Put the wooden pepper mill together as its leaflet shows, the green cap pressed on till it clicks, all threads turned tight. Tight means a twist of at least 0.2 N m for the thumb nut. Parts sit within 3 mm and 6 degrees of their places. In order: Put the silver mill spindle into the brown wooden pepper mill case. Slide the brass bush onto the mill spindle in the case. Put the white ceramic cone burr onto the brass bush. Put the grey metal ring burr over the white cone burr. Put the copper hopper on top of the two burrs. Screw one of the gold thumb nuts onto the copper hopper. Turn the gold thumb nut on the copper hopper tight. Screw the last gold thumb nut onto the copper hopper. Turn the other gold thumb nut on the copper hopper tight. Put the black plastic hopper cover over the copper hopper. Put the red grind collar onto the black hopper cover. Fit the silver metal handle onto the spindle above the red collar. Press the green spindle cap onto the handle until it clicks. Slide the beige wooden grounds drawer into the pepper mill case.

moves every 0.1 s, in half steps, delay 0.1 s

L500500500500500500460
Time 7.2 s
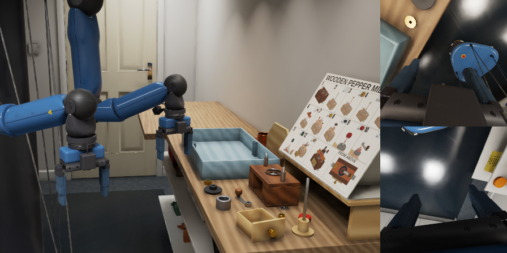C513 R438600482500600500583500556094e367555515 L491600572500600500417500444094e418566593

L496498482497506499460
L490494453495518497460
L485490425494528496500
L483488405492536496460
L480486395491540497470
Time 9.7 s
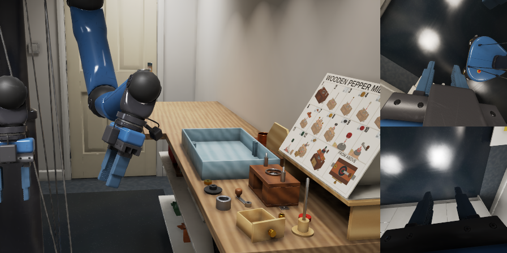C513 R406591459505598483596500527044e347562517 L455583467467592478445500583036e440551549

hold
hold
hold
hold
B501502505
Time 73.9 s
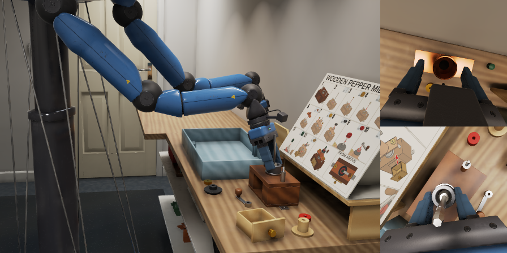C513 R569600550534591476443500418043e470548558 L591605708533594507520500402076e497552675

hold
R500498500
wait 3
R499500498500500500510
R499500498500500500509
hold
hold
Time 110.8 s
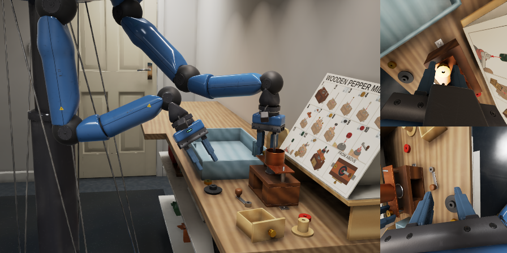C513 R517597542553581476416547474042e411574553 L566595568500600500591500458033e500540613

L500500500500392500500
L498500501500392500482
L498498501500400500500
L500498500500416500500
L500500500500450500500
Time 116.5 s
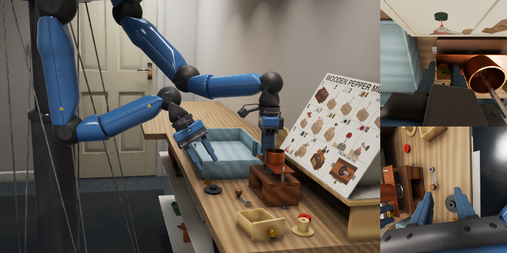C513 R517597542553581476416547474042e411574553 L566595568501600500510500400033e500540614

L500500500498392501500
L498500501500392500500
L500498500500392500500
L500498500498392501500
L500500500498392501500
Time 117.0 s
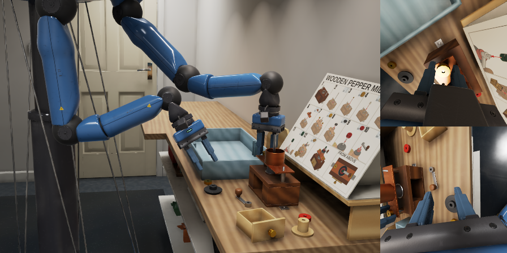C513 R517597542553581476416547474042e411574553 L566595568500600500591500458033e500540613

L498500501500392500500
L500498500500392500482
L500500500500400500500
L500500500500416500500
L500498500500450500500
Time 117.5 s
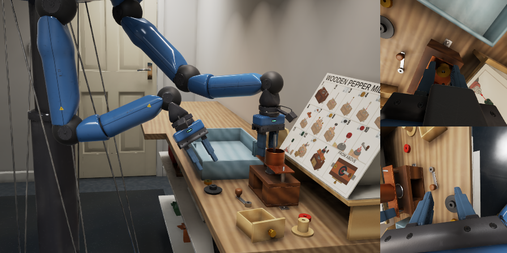C513 R517597542553581476416547474042e411574553 L566595568500600500585500553033e500540613

L500498500
hold
hold
hold
hold
L498500501500546500500
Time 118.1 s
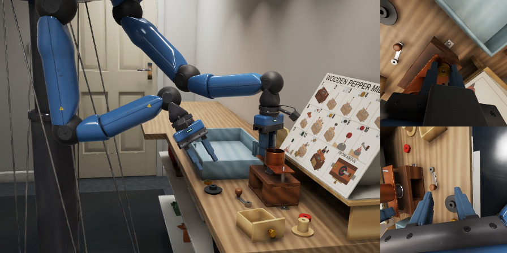C513 R517597542553581476416547474042e411574553 L566595568500600500577500564025e500540613

L498500501500592500500
L498500501500608500500
L498500501500608500500
L500500500500608500500
L500500500500608500500
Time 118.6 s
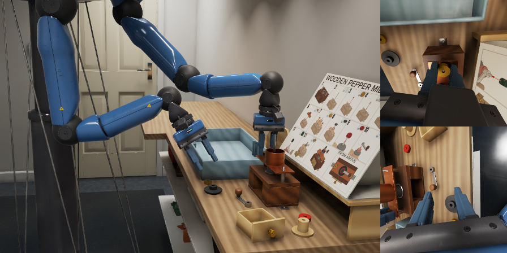C513 R518597542553581476416547474042e411574553 L566595568500600500599500483025e500540614

L500500500500608500500
L500500500499610498500
L500500500501610497500
L500500500502608499500
L500500500500608500500
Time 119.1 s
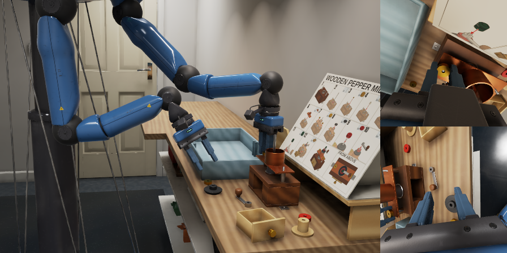C513 R517597542553581476416547474042e411574553 L566595568501600500535500406025e500540614

L500500500500608500500
L500500500500608500500
L500500500502610499500
L500500500502610499500
L500500500502608499500
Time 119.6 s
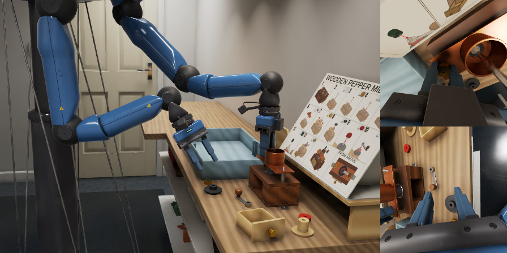C513 R517597542553581476416547474042e411574553 L566595568500600500436500423025e500540614

L500500500500608500500
L500500500500608500500
L500500500501608497500
L500500500501608497500
L500500500500610500500
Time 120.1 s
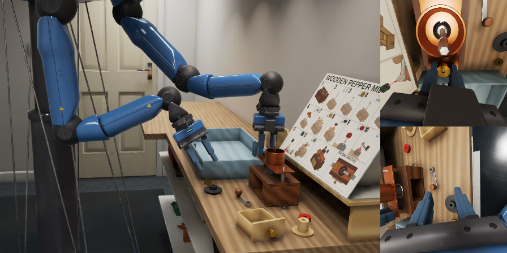C513 R518597542553581476416547474042e411574553 L566595568500600500401500516025e500540614

L499500498500610500500
L499500498500608500500
L500500500502608499500
L498500501502608499500
L498500501500608500510
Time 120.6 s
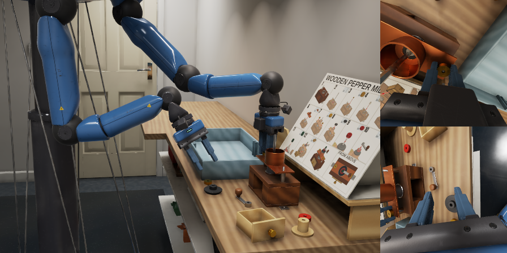C513 R517597542553581476416547474042e411574553 L566595568500600500464500593025e500540613

L498500501500600500508
L498500501500576500500
L498500501500504500500
L500500500500430500500
L500500500500398500500
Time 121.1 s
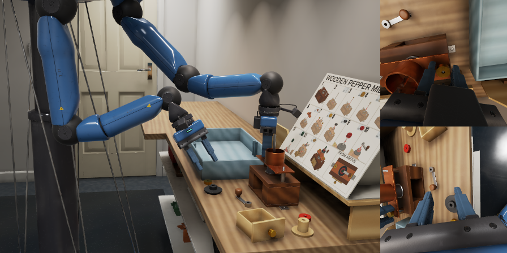C513 R517597542553581476416547474042e411574553 L566595568500600500510500599033e500540614

L500500500500390500500
L500500500500390500500
L500498500500392500500
L500498500498392501500
L500500500498392501500
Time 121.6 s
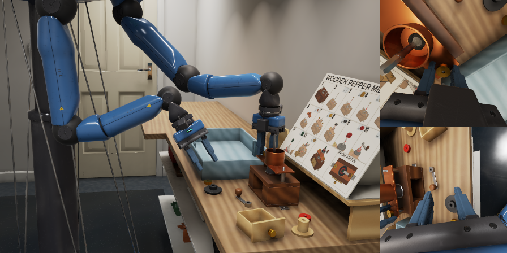C513 R517597542553581476416547474042e411574553 L566595568500600500419500559033e500540613

L500500500500392500500
L500498500500392500500
L498498501500392500500
L498500501500392500500
L500500500498392501500
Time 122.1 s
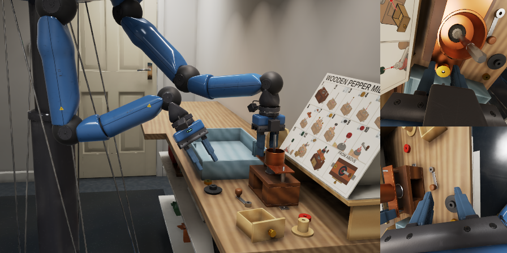C513 R518597542553581476416547474042e411574553 L566595568500600500408500460033e500540614

L500500500498390501500
L500500500500390500500
L500500500500392500500
L500498500498392501500
L498498501498392501500
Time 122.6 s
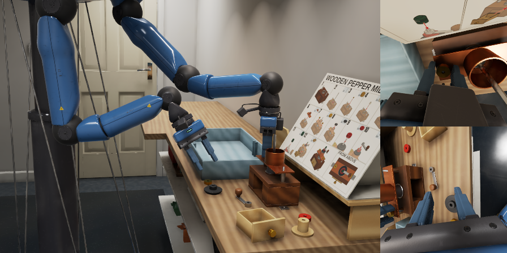C513 R518597542553581476416547474042e411574553 L566595568501600500489500401033e500540613

L498500501500392500500
L500500500500392500500
L500498500498392501500
L500498500498392501500
L500500500500390500500
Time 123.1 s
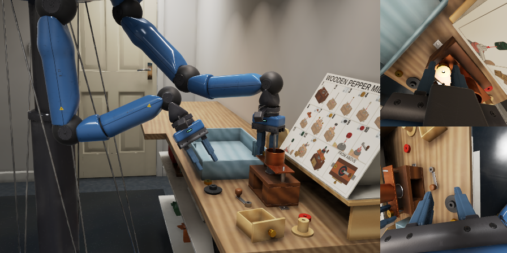C513 R517597542553581476416547474042e411574553 L566595568500600500580500440033e500540614

L500500500500390500500
L500500500498392501500
L500500500498394501482
L498500501500402500500
L498498501500416500500
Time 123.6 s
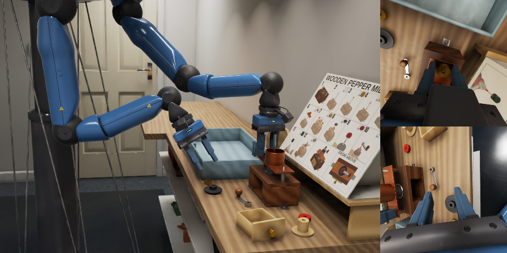C513 R517597542553581476416547474042e411574553 L566595568500600499593500538033e500540614

L500498500500450500500
hold
L500500500500498500500
hold
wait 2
L500500500500538500500
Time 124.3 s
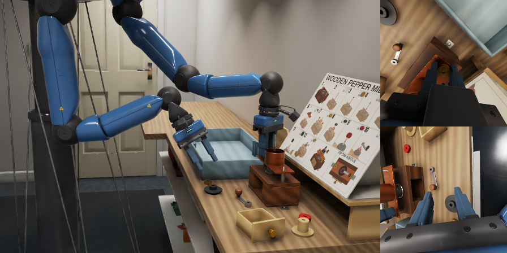C513 R517597542553581476416547474042e411574553 L566595568500600500577500564026e500540614

L500500500500578500500
L500500500500590500500
L500500500500590500500
L500500500502590499500
L500500500501590497500
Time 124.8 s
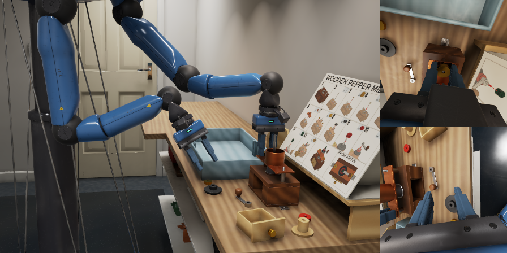C513 R517597542553581476416547474042e411574553 L566595568500600499600500506026e500540614

L500500500499590498500
L500500500500592500500
L500498500500592500500
L500498500500590500500
L500498500500590500500
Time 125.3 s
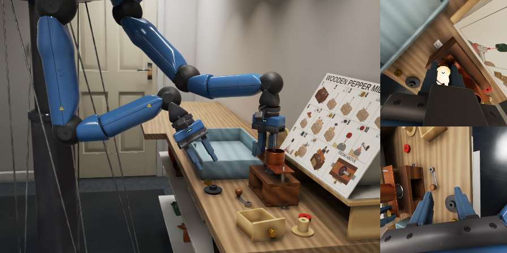C513 R517597542553581476416547474042e411574553 L566595568500600500568500427026e500540614

L500498500502584499500
L500498500502552499500
L500498500500518500500
hold
hold
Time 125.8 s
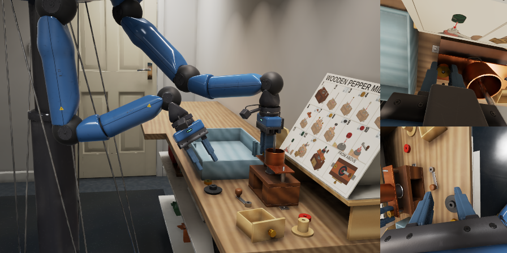C513 R517597542553581476416547474042e411574553 L566595568500600500517500402026e500540614

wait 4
L498496501
hold
hold
hold
L500496500500524500500
L500496500500546500500
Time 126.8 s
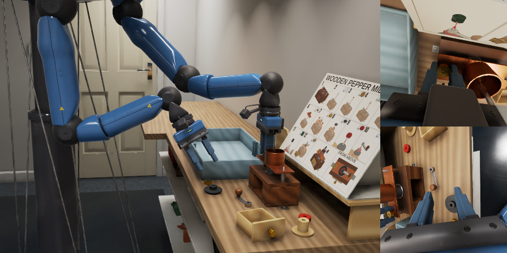C513 R518597542553581476416547474042e411574553 L566595568500600500517500402026e500540614

L500496500500554500500
L498496501500554500500
L498496501500554500500
L498496501500554500500
L498496501499554498500
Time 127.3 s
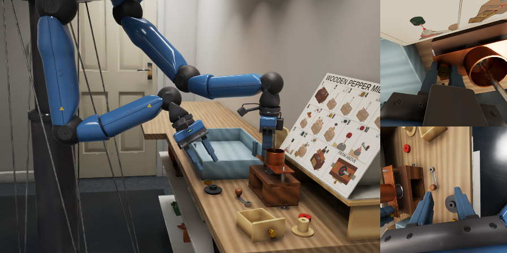C513 R518597542553581476416547474042e411574553 L566595568500600500469499405026e500540614

L498496501501554497500
L498496501502554499500
L498496501500552500500
L498496501500538500500
L498496501500524500500
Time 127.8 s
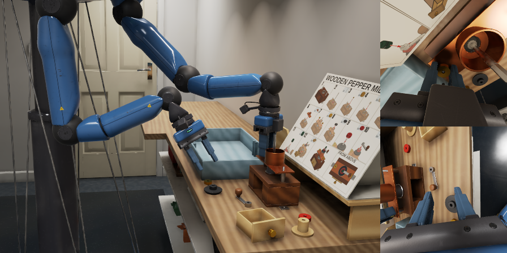C513 R518597542553581476416547474042e411574553 L566595568500600499426500433026e500540614

L498496501500520500500
L498496501500520500500
L498496501500518500500
L498498501500494500500
hold
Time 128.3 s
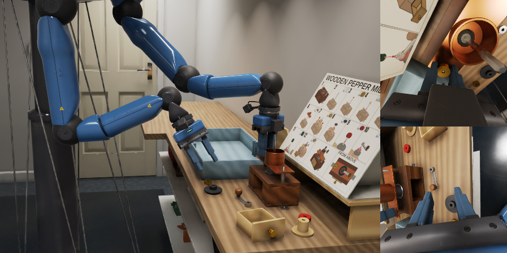C513 R518597542553581476416547474042e411574553 L566595568500600499414500449026e500540614

hold
hold
hold
L498498501500542500500
L498498501500584500500
L500498500499598498500
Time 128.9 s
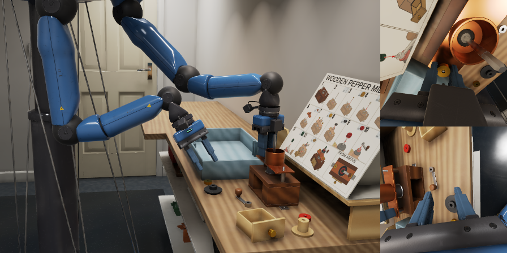C513 R518597542553581476416547474042e411574553 L566595568500600499411500455026e500540614

L499498498501600497500
L497498499502600499500
L498500501500600500500
L498500501500600500500
L498500501502600499500
